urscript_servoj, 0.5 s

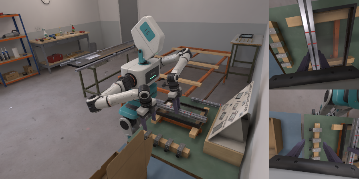R joints 110 87 -91 117 -70 101 -140, 335 -365 198, -1 21 -98, 11 97 21, 80. L joints 116 -4 -105 92 -75 74 -88, 405 -88 154, 20 1 -98, -1 100 1, 35. Torso joints 377. Base. Camera 772 -1075 880, -53 71 -47, 81 58 -5
servoj([1.9169, 1.5251, -1.5841, 2.0441, -1.2138, 1.7543, -2.4415]) # right
rq_move(95) # right
servoj([2.0312, -0.0750, -1.8366, 1.6002, -1.3102, 1.2993, -1.5312]) # left
rq_move(186) # left
set_torso([0.377])
set_base([0.000, 0.000, 0.0000])

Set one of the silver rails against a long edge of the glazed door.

servoj([1.8149, 1.4922, -1.6433, 2.1890, -1.3161, 1.8548, -2.4113]) # right
servoj([1.9602, -0.2790, -1.8025, 1.3478, -1.3332, 1.3406, -1.5566]) # left
rq_move(215) # left
set_torso([0.378])
set_base([0.000, 0.000, 0.0002])
